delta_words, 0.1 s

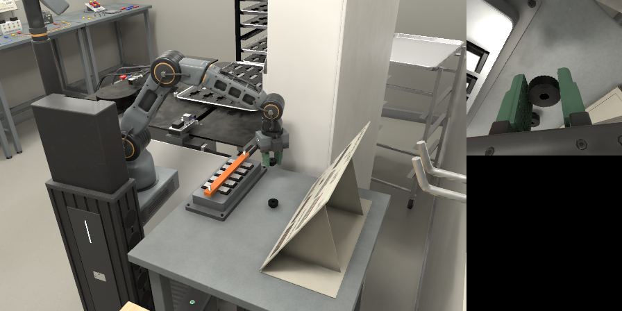R 107 681 1168, 0 100 -1, 95 0 30, 30. Base. Camera 1660, -1 49 87, 100 3 0

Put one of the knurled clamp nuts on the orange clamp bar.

R left 35 up 23 away 25 ccw 21 tipleft 1 close 13 B500500500
